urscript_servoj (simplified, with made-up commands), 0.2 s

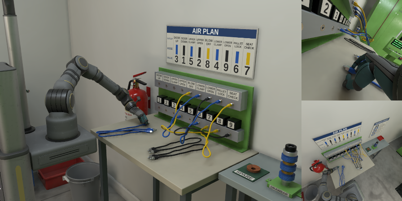R joints -52 60 -40 89 -19 56 143, 524 20 851, 30 -26 -92, -18 -96 21, 12, tips 15 23 90, 14 58 91, 5 37 62. Torso joints 553. Base. Camera -356 -1190 1426, 58 77 -28, 80 -60 0
servoj([-0.9056, 1.0491, -0.7048, 1.5530, -0.3381, 0.9721, 2.4949])
rq_move(217)
set_thumb([0.015, 0.023, 0.090])
set_index([0.014, 0.058, 0.091])
set_middle([0.005, 0.037, 0.062])
set_torso([0.553])
set_base([0.000, 0.000, 0.0000])

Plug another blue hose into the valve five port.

servoj([-0.9139, 0.9950, -0.7272, 1.6156, -0.3475, 0.9483, 2.4839])
rq_move(201)
set_thumb([0.012, 0.017, 0.092])
